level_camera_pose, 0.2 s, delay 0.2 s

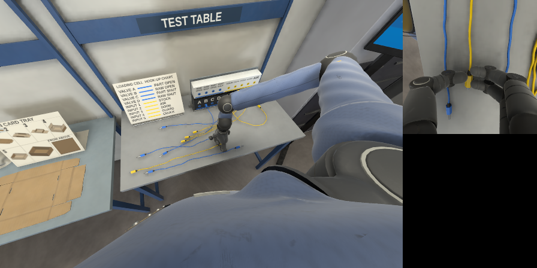R 124 826 433, 1 100 1, -30 0 95, 5, tips 0 -16 159, 15 10 159, -15 12 160. Base. Head -17 57. Camera 840, 0 84 54, 100 0 0
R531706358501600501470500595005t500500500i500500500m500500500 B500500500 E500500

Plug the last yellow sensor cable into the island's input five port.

R535690362501600502458499591000t500522485i500483490m500480489 E501500
